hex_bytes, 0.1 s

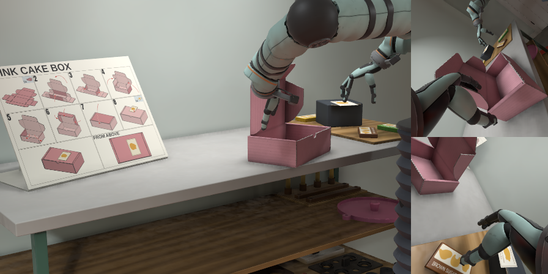R 450 266 1863, -4 100 0, -94 -4 33, 69, tips 13 -2 105, 17 80 107, 3 80 105. L 150 264 1543, -12 91 39, -33 34 -88, 60, tips 13 -3 104, 18 -75 105, 4 -75 105. Base. Camera 385, 0 20 98, 100 2 0

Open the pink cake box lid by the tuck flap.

7DF7AB8348177F97A42338008008008008008008008008007D48307D884785F7403B9800800800800800800800800800800800800
